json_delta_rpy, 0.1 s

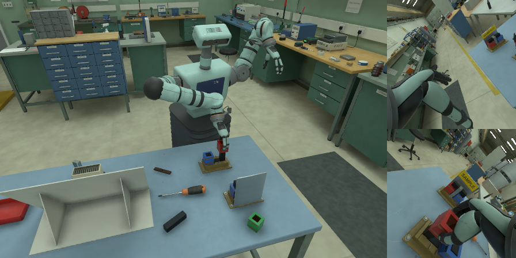R 463 -151 120, 0 0 -100, 97 -24 0, 38, tips 13 13 105, 18 63 105, 3 64 105. L 347 210 381, 0 0 -100, -100 0 0, 81, tips 13 10 103, 18 -89 104, 3 -90 105. Base. Camera 1159 -682 778, -74 40 -55, 48 87 -1

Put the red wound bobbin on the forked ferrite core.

{"right": {"position": {"x": -0.3, "y": 0.7, "z": -2.1}, "rotation": {"roll": -0.5, "pitch": 0.1, "yaw": 0.0}, "grip": 0.28}}
